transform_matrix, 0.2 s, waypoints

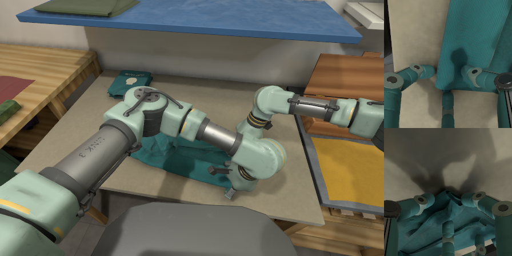R 489 -148 24, -12 22 -97, -99 -1 12, 43, tips 0 -30 147, 25 15 147, -25 15 146. L 366 -119 22, 19 10 -98, 85 48 21, 43, tips 0 29 147, 26 -15 147, -26 -15 147. Base. Head 3 49. Camera 105 1 592, 66 3 -75, 5 -100 0
right matrix: -0.018 -0.993 -0.121 0.489 -0.976 -0.008 0.217 -0.148 -0.216 0.122 -0.969 0.024; gripper: 0.043; thumb: 0.000 -0.030 0.147; index: 0.025 0.015 0.147; middle: -0.025 0.015 0.146
left matrix: -0.493 0.850 0.187 0.366 0.870 0.483 0.099 -0.119 -0.006 0.211 -0.977 0.022; gripper: 0.043; thumb: 0.000 0.029 0.147; index: 0.026 -0.015 0.147; middle: -0.026 -0.015 0.147
base: 0.000 0.000 0.000
head: 0.050 0.849

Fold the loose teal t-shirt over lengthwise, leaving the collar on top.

right matrix: -0.019 -0.993 -0.120 0.489 -0.976 -0.008 0.217 -0.148 -0.216 0.121 -0.969 0.020; index: 0.025 0.014 0.147; middle: -0.026 0.015 0.146
left matrix: -0.493 0.850 0.188 0.367 0.870 0.483 0.099 -0.119 -0.006 0.212 -0.977 0.019; index: 0.026 -0.015 0.146; middle: -0.026 -0.015 0.146
